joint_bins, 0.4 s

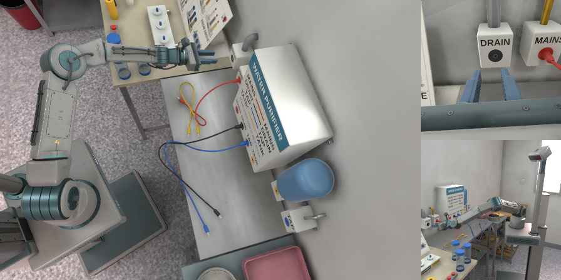R joints -60 68 -47 80 97 -26 143, 774 261 174, 93 -30 -23, -30 -95 5, 31. Torso joints 536. Base. Camera 336 -258 1033, 26 23 -94, 84 -53 10

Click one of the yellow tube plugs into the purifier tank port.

158 128 201 88 154 43 111 71 128 128 128 128
